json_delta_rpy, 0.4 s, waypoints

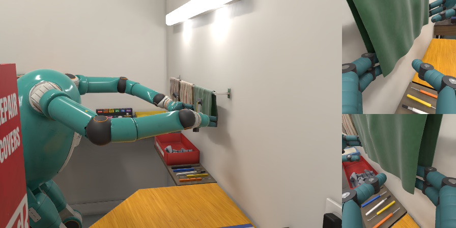R 686 -227 1000, 56 80 -21, 82 -58 -1, 40, tips 0 -29 145, 12 28 147, -12 28 147. L 676 -19 985, 55 -80 -22, -83 -50 -25, 40, tips 0 30 145, 12 -28 146, -12 -28 146. Base. Camera 311 -1525 1276, 17 97 -18, 99 -17 0

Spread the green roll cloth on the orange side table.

{"right": {"position": {"x": 0.0, "y": -0.1, "z": 0.2}, "thumb": {"thumb_x": 0.0, "thumb_y": -0.2, "thumb_z": 0.0}, "index": {"index_x": 0.0, "index_y": 0.1, "index_z": -0.1}, "middle": {"middle_x": 0.0, "middle_y": 0.1, "middle_z": -0.1}}, "left": {"position": {"x": 1.0, "y": -5.4, "z": 4.8}, "rotation": {"roll": -3.3, "pitch": 4.9, "yaw": 1.4}, "thumb": {"thumb_x": 0.0, "thumb_y": -0.3, "thumb_z": -0.1}, "index": {"index_x": 0.0, "index_y": -0.3, "index_z": -0.3}, "middle": {"middle_x": 0.0, "middle_y": -0.3, "middle_z": -0.3}}}
